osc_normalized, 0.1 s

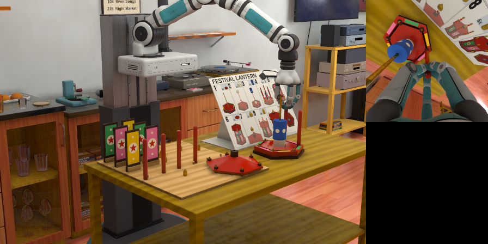R 693 209 177, 0 0 -100, 26 97 0, 10, tips 0 -9 146, 11 -3 146, 9 12 146, -9 12 146, -10 -3 146. Base. Camera 1925 -1450 605, -73 65 -24, 67 75 0

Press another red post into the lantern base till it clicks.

[0.000, 0.000, 0.000, 0.000, 0.000, 0.000, 0.86, 0.000, 0.000, 0.000, 0.000, 0.000, 0.000, 0.000, 0.000, 0.000, 0.000, 0.000, 0.000, 0.000, 0.000, 0.000, 0.000, 0.000, 0.000]
